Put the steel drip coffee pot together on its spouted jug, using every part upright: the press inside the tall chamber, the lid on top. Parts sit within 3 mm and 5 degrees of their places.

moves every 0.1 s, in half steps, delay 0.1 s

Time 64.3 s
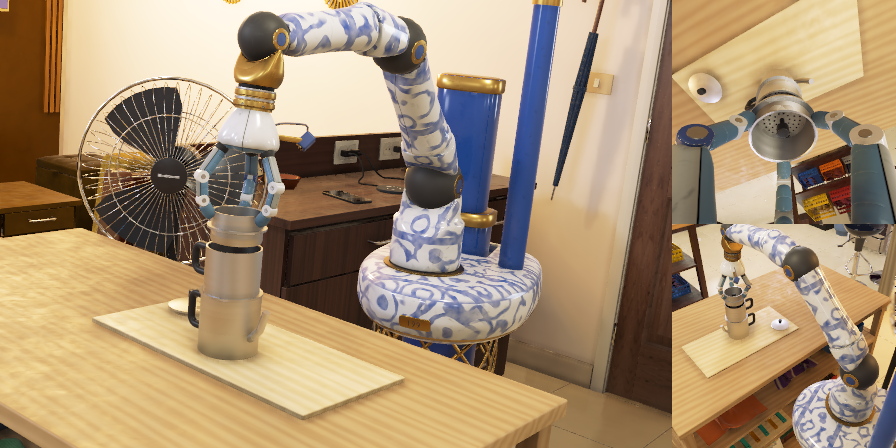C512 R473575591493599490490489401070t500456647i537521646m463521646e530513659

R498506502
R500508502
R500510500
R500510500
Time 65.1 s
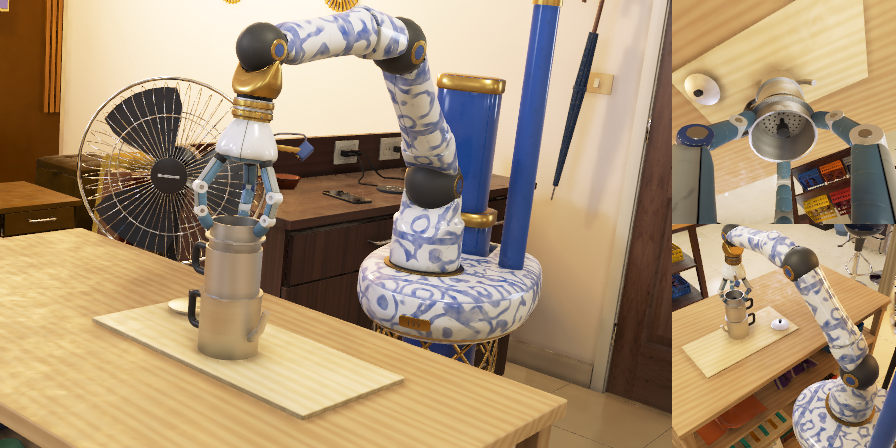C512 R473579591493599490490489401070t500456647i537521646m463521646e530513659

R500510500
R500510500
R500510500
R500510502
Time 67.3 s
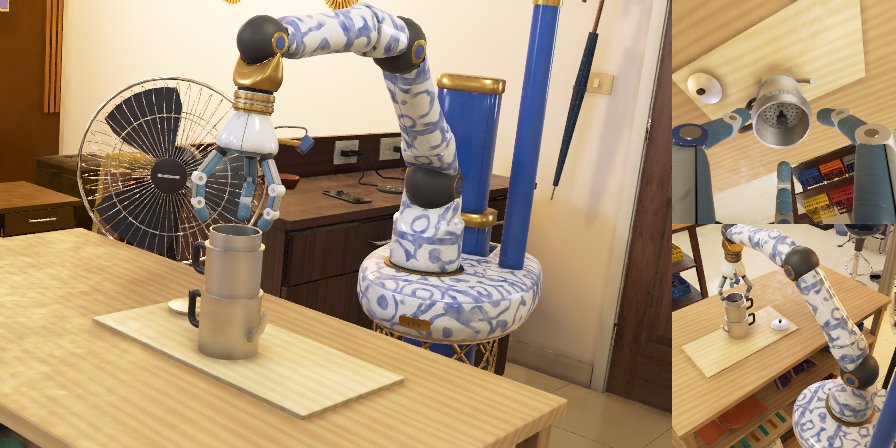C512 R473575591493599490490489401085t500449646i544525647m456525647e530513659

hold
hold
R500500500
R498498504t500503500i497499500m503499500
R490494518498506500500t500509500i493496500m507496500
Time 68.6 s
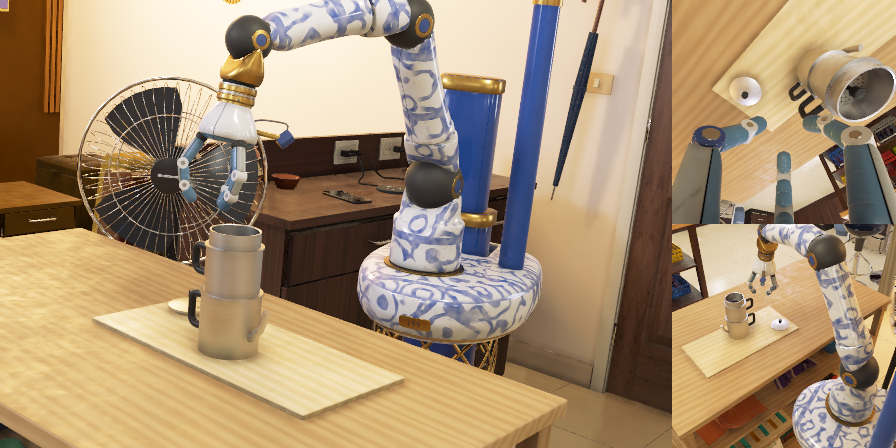C512 R460577619485598484460480410048t500469646i528516646m472516647e534502676

R475576557492530502500t500502500i497498499m503498499
R481588542492530504500t500506498i491495497m509495497
R489592528494528504500t500500501i500499500m501500500
R494582516496524504500t500503499i496498499m504498499
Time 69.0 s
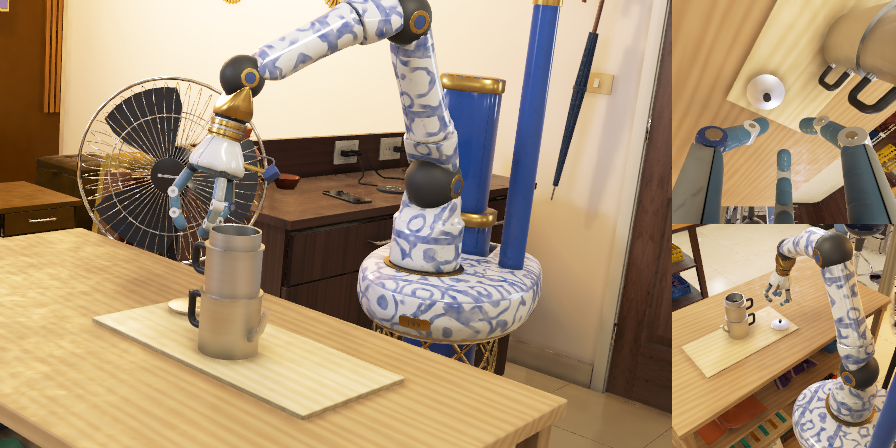C512 R455594632480596482442474423038t500473646i523514645m477513645e533501679

R498564506496518504500t500498501i503502502m497502502
R500542502498510502500m498501501
R500522500
R502510500
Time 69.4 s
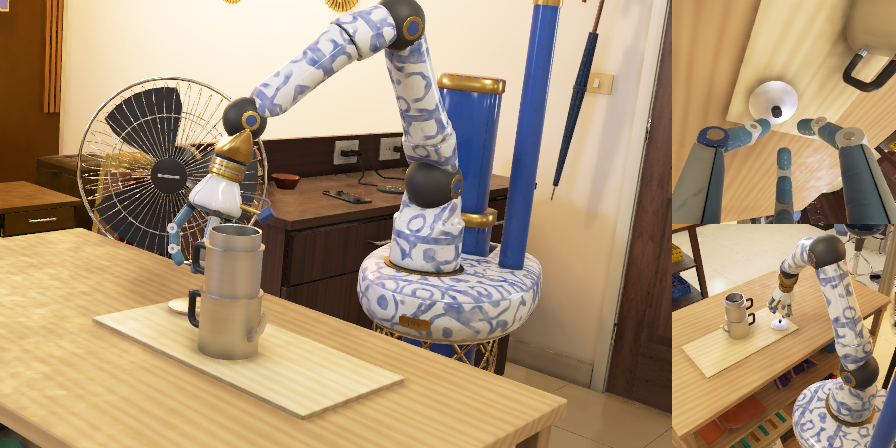C512 R454608634475595483433470432037t500474646i523513646m477513646e530504675

hold
hold
hold
hold
R504514500t500504500i496497500m504498500
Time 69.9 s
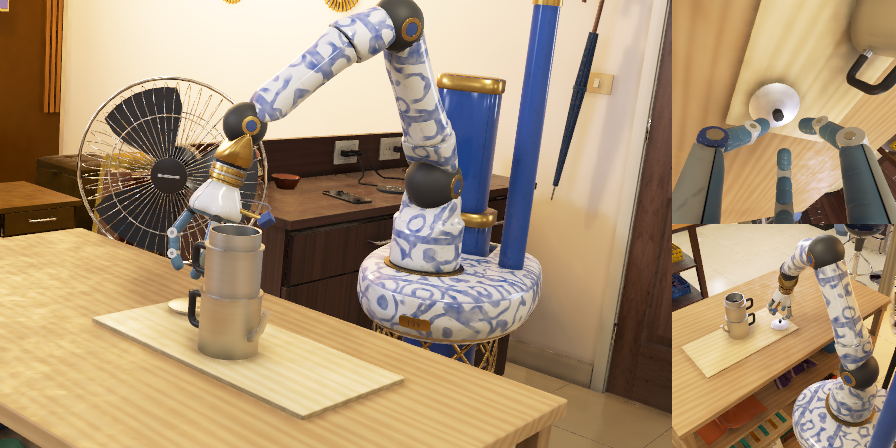C512 R454610634475595483433470432038t500473646i524514647m477514646e529504674

R506530498
R504534498t500504500i496497500
R502530500t500504500i496497500m504498500
R502524500t500504500i496498500m503498500
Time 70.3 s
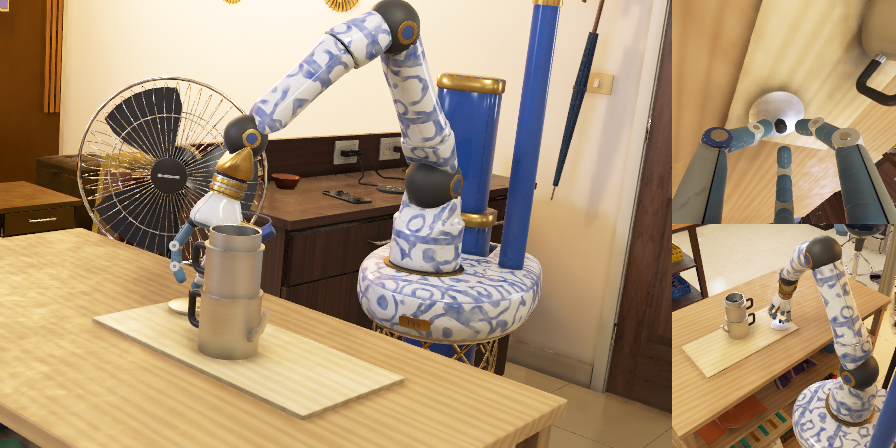C512 R455616634475595483433470432030t500477646i520511647m480512646e528505673

R500516500t500504500i495498500m503498500
R500508500t500504500i495498500m504497500
Rt500504500i495497500
Rt500504500i495497500m504498500
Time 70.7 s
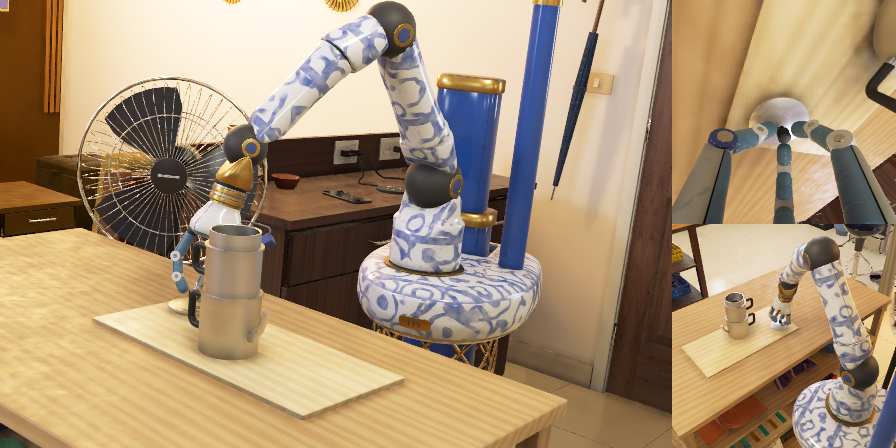C512 R455619634475595483433470432020t500482646i515509647m484509646e526507672

Rt500504500i495497500m504498500
Rt500504500i495497500m504498500
Rt500504500i500500499m499500500
Rt500502499i495497497m504498498
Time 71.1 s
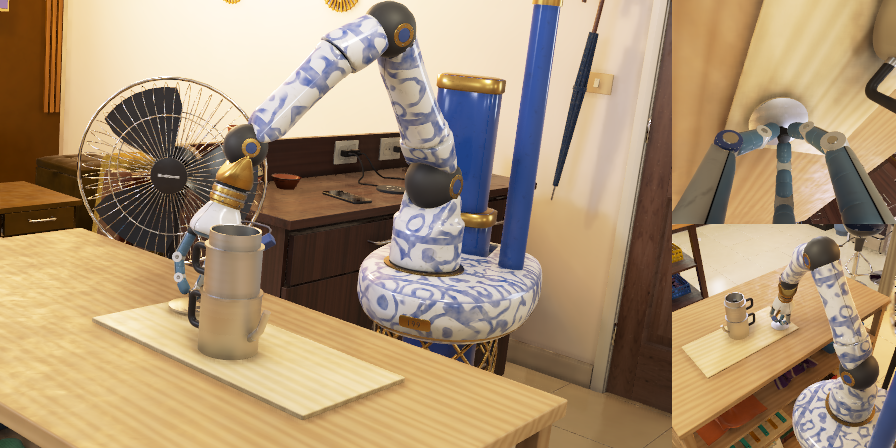C512 R455619634475595483433470432013t500486647i512507648m486508647e526507672

Rt500506497i490494494m510494495
Rt500509495i485491491m515491491
Rt500509495
Ri486493492
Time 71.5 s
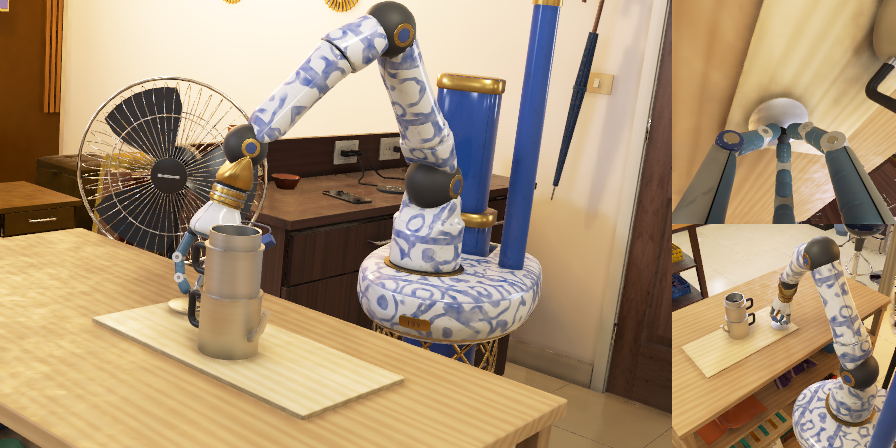C512 R455619634475595483433470432011t500487646i511506646m487507646e526507672

hold
Rt500507496i488494493m512494494
Rt500506497i490496495m510496495
R500496500
R500474500500498500500
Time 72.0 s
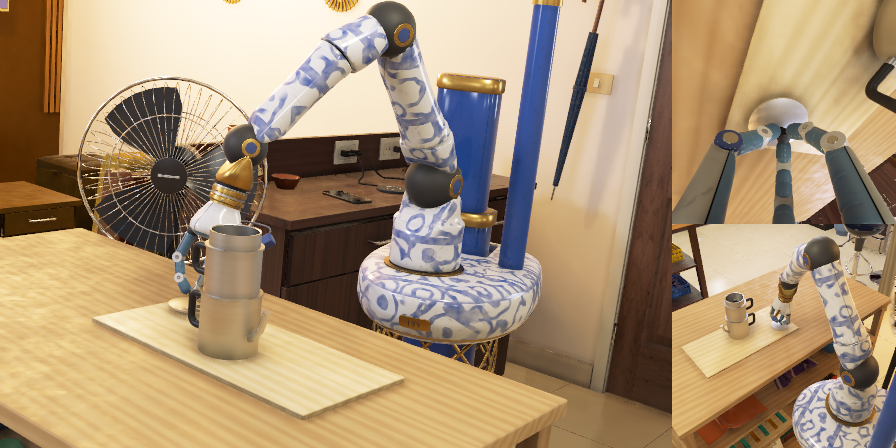C512 R455619634475595483433470432011t500487646i511506646m487507646e526507672

R500448500498496500500
R502420498498492500500
R504402494500490500500
R506396486500488500500t500507497i489495494m511495494
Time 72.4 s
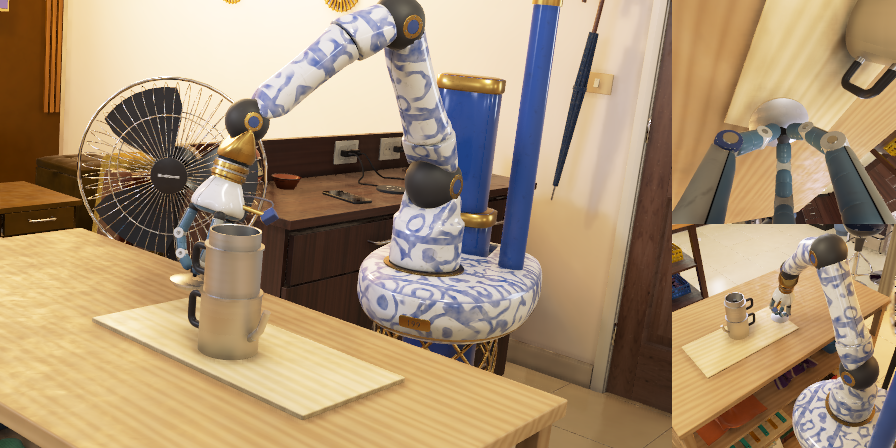C512 R455605634476595481436470429011t500487646i511506646m487507646e530503676

R508396478500486500500t500508496i487494493m513494493
R511398470502486500500t500509495i486494492m514493492
R519404460502488500500
R527416443500488498500
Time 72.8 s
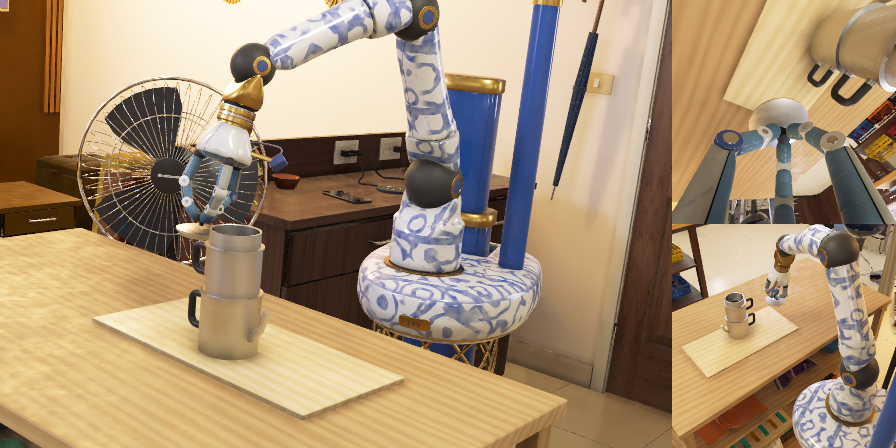C512 R457583628477595479443470423010t500487645i510506646m487507646e536499682

R531430429500486498500t500509496
R536452417500486500500
R542470407500488500500
R544482405498488500500t500507497i488495494m512494494
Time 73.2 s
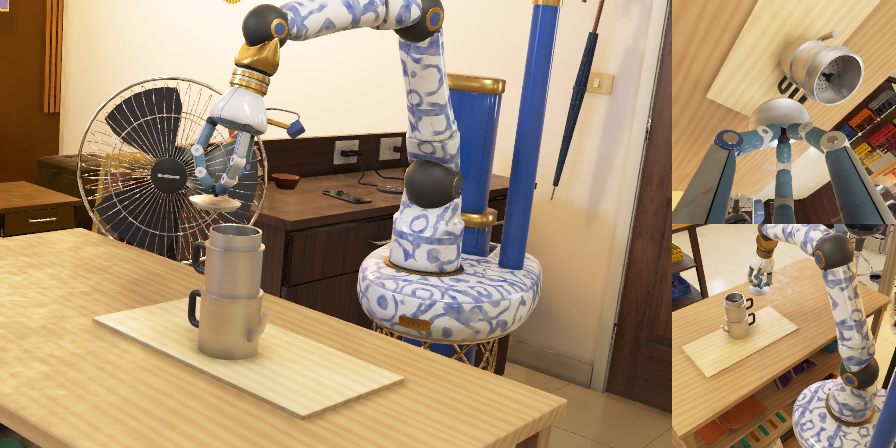C512 R464569612480595478451470418010t500487646i510506646m487507646e538499679

R540488409498488500500t500506497i489496495m510495495
R533498429498490500500t500507496i488495494m512495494
R525510449498492500500t500506497i489496495m511495495
R513514474i490496495m510496495
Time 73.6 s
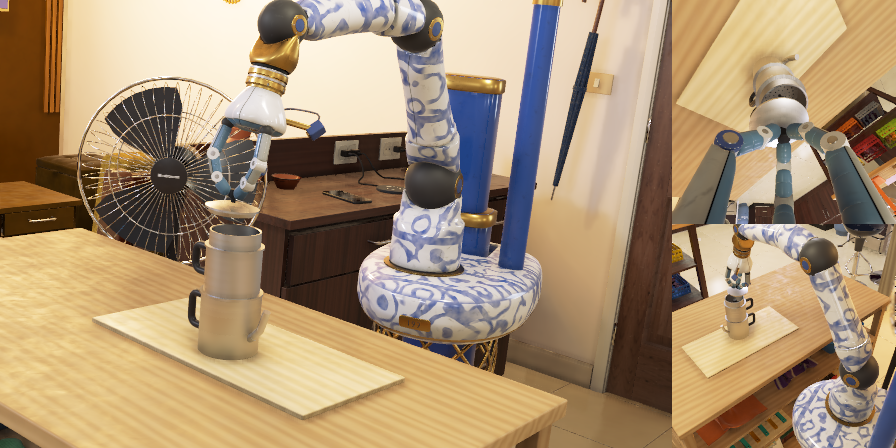C512 R472568594481595476458470414011t500487646i511506647m487507646e537503670

R504512492
R500506500
hold
hold
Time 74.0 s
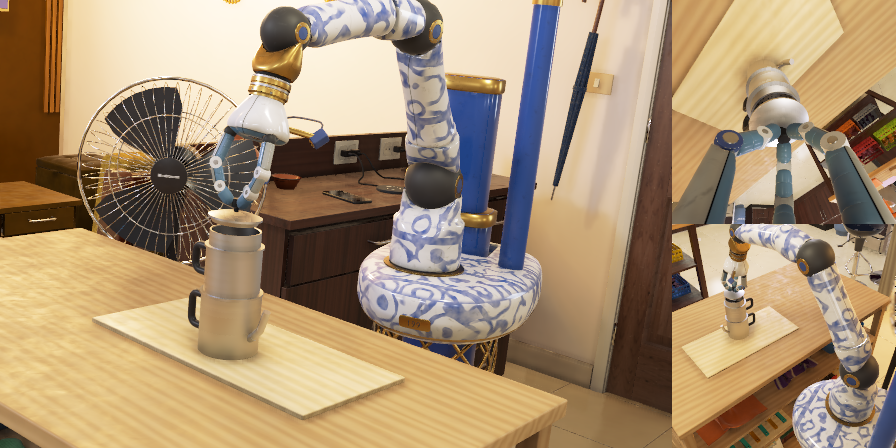C512 R473570592482595475458470414011t500487646i511506647m487507646e537504668

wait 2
R500500500502500496500
R500502498506500492500
R500506498506500492500
R500510500
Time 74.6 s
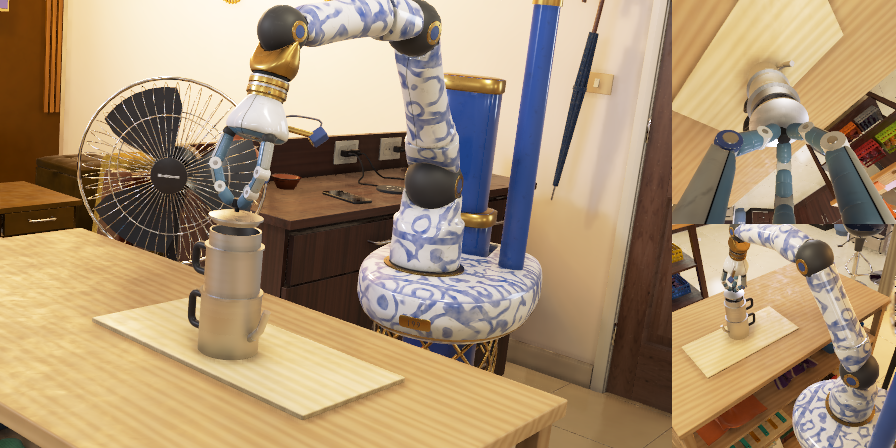C512 R473570592485596477457473414011t500487646i511506647m487507646e536505667

R500510502
R500508500e506502494
R500510500
R500510500
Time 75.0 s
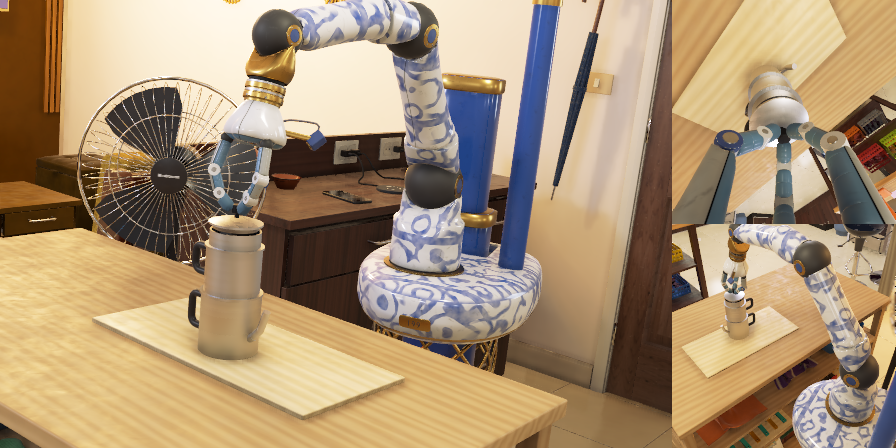C512 R473572592486597478457474413011t500487646i511506647m487507646e536506666

R500508502
R500510502
R500508500
R500500500i488496494m511495494
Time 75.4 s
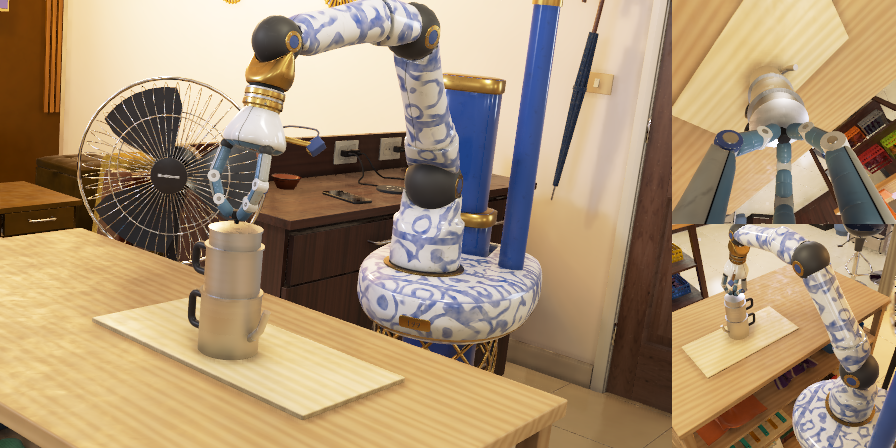C512 R473574592486597478457474413011t500487645i511506647m487508646e536506665

Rt500507497i487495493m512494494
R500500500
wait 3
Rt500506497i488496494m511495494
R500502500t500503499i495498498m505498498
Rt500499500i501500500m499500500
R500500500m499500500
R500498500t500498500i501501500m499501500
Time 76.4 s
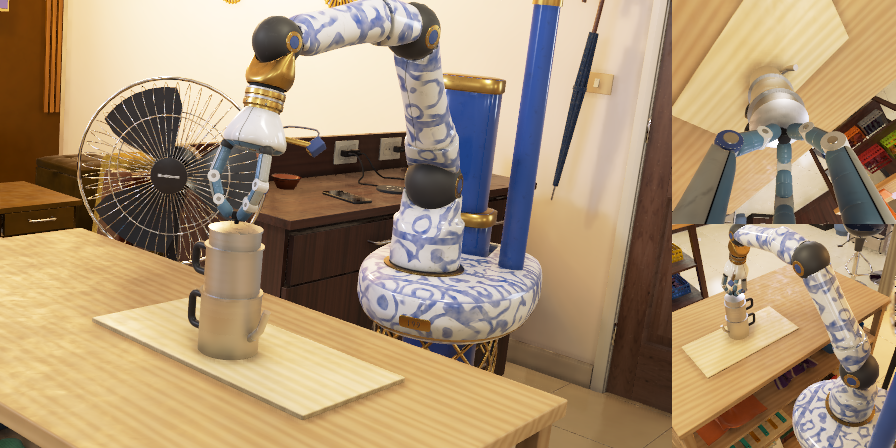C512 R473574592486597478457474413013t500487646i511507647m486508646e536506665

R500494500t500498500i502501500m499501500
R500472500t500496500i503502500m497502500
R500446502t500490501i510506500m492505500
R508428514498500502500t500485501i514508500m487507500
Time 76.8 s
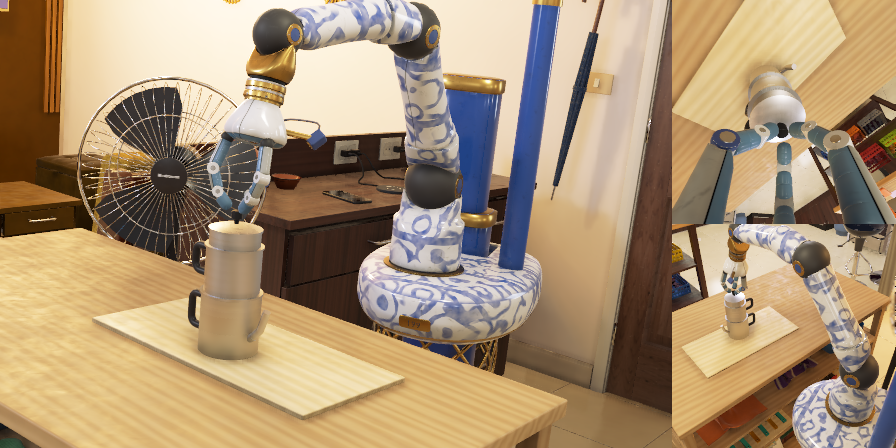C512 R473570592486597478457474413018t500483646i514508647m484510647e536506666

R521422528494500506500t500481501i517510500m484509500
R537432549494500506500t500481500i517510500m483509500
R545452565494500506500t500481500i517510500m483509500
R541470559496500506500t500488500m489506500
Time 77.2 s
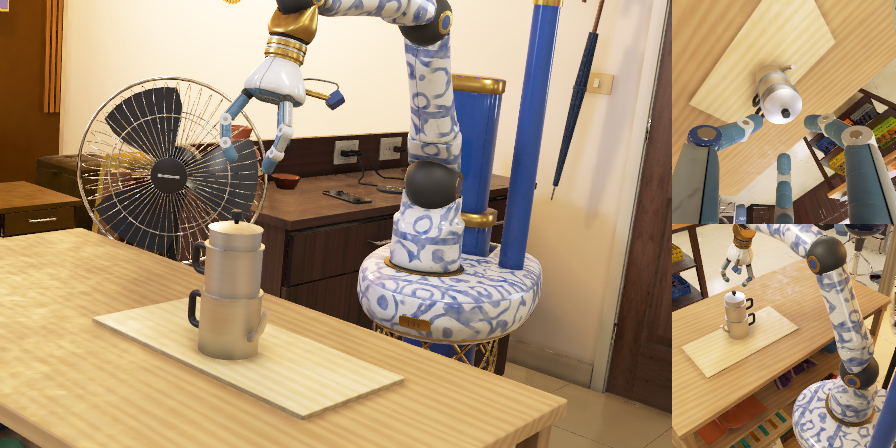C512 R479555600482595474458469415060t500461647i532519647m467519647e541500675

R533482547498500504500
R519492526
hold
hold
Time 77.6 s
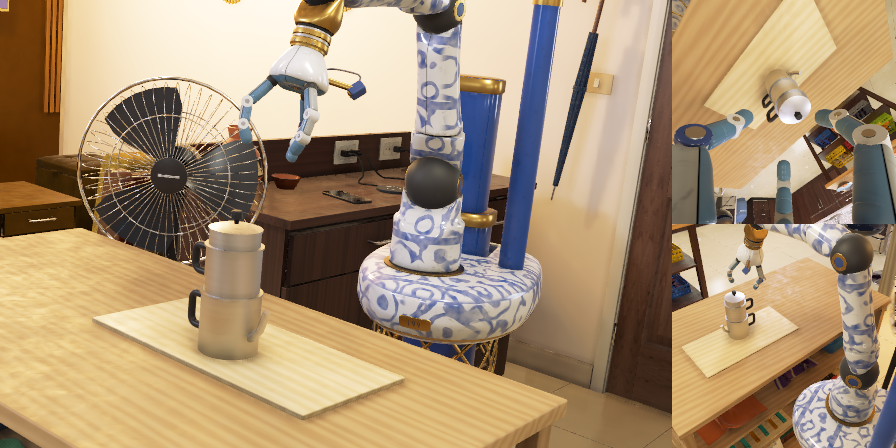C512 R485552608479594472459466415079t500453647i541524647m458524647e548495689

hold
R500500500
hold
hold
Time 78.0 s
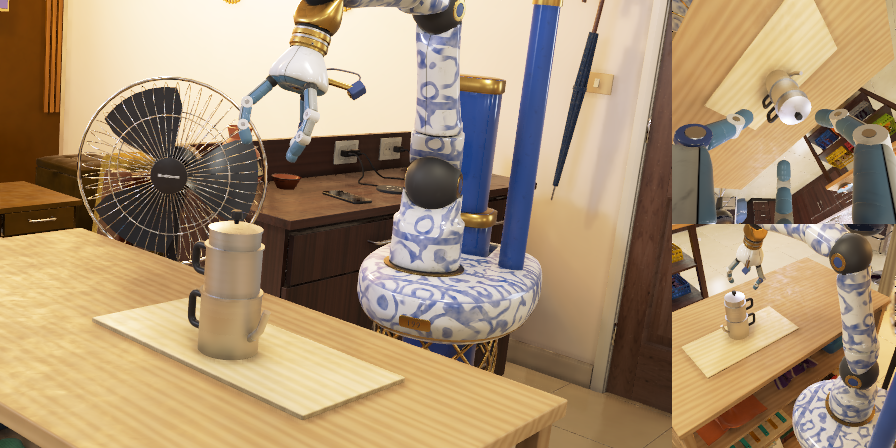C512 R485552608480594473459467415079t500453647i541524647m458524647e548495688

hold
hold
hold
hold
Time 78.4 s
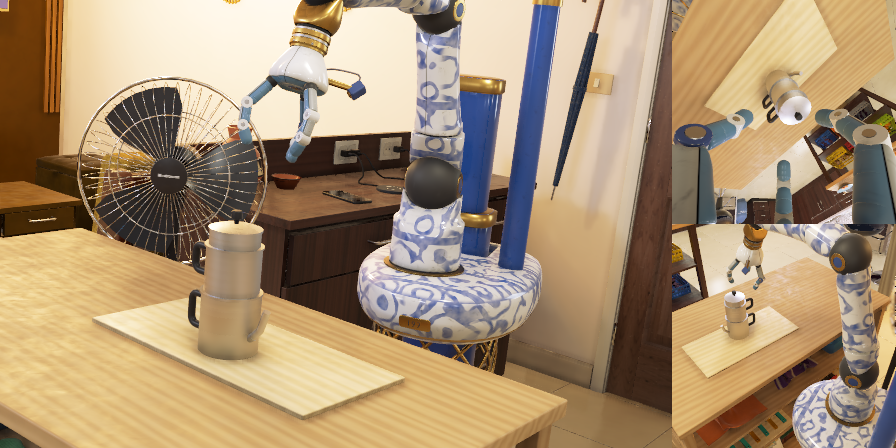C512 R485552608480594473459467415079t500453647i541524647m458524647e548495688

done
